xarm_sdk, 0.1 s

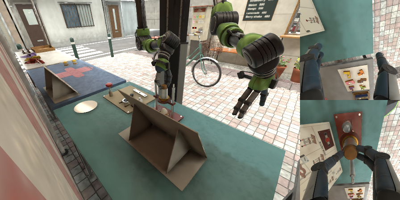R 447 -33 1016, 4 6 -100, -80 60 1, 28, tips 0 -23 146, 12 23 146, -12 22 146. L 659 324 1033, 0 0 -100, -58 82 0, 126, tips 0 75 145, 12 -74 147, -12 -74 147. Base. Camera 1168 18 1358, -84 -15 -52, -16 99 -4
right.set_servo_cartesian([447.2, -32.8, 1016.0, 179.5, 4.3, -126.8])
right.set_gripper_position(188)
right.move_thumb(0.0, -22.5, 145.8)
right.move_index(11.5, 22.6, 146.5)
right.move_middle(-11.5, 22.2, 146.3)
left.set_servo_cartesian([659.3, 324.3, 1032.8, -179.9, -0.3, -144.8])
left.set_gripper_position(850)
left.move_thumb(0.0, 75.2, 145.4)
left.move_index(11.5, -74.1, 146.5)
left.move_middle(-11.5, -74.1, 146.5)
base.move(0.0, 0.0, 0.0)

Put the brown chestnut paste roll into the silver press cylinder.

right.set_servo_cartesian([447.1, -33.8, 1015.5, 179.5, 4.2, -127.2])
right.set_gripper_position(201)
right.move_thumb(0.0, -24.6, 145.8)
right.move_index(11.5, 24.6, 146.5)
right.move_middle(-11.5, 24.2, 146.3)
left.set_servo_cartesian([659.6, 324.1, 1032.8, -179.9, -0.2, -144.8])
base.move(0.0, -0.1, 0.0)
